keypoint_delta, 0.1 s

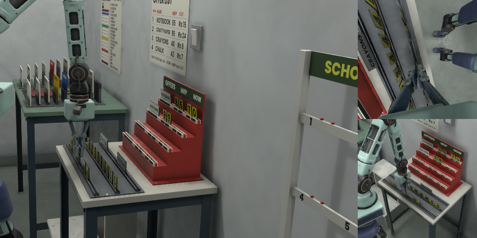R -323 532 1592, 0 100 -1, -93 0 -37, 3. Base. Camera 572, 1 24 97, 100 -5 0

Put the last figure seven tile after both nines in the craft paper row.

R500498500496501498504501502
